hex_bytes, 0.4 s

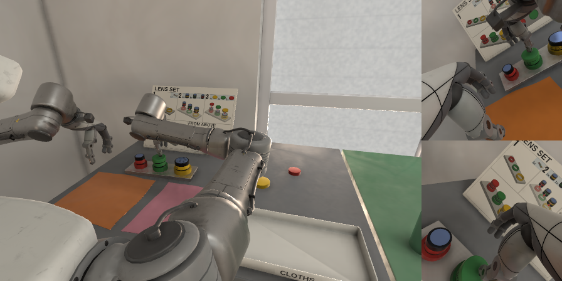R -203 396 852, 0 100 8, 3 -8 100, 60, tips 13 14 133, 26 90 135, 7 90 135, -11 43 71. L -369 345 704, 0 100 1, -15 1 -99, 60, tips 12 -13 134, 26 -89 136, 7 -89 135, -11 -43 71. Base. Camera 1338, -1 40 92, 100 2 0

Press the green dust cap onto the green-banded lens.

80783F6AF8008008006517FC7F280B8008008008008008008008008007FE7EF80A8008008006C2800800800800800800800800800800800800800800800
